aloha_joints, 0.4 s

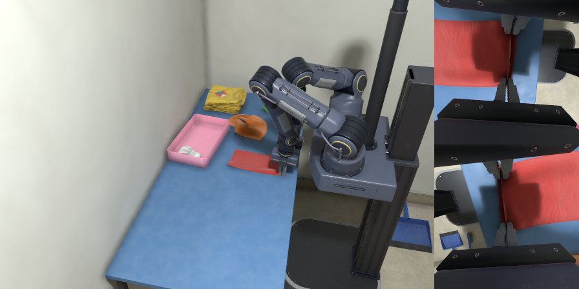R joints -53 83 -36 132 -43 -32 -5, 281 -92 15, 9 7 -99, 99 -7 8, 3. L joints -20 72 6 124 -122 25 52, 288 17 14, 7 -9 -99, -100 7 -7, 4. Torso joints 592. Base. Camera 178 1335 1159, 24 -76 -60, -96 -27 -3
[-0.343, 1.257, 0.106, 2.165, -2.129, 0.440, 0.907, 0.04, -0.920, 1.444, -0.630, 2.306, -0.749, -0.555, -0.096, 0.03, 0.592, 0.000, 0.000, 0.000]

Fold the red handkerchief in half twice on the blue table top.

[-0.350, 1.247, 0.102, 2.167, -2.115, 0.432, 0.899, 0.06, -0.919, 1.428, -0.632, 2.312, -0.759, -0.547, -0.094, 0.00, 0.592, 0.000, 0.000, 0.000]
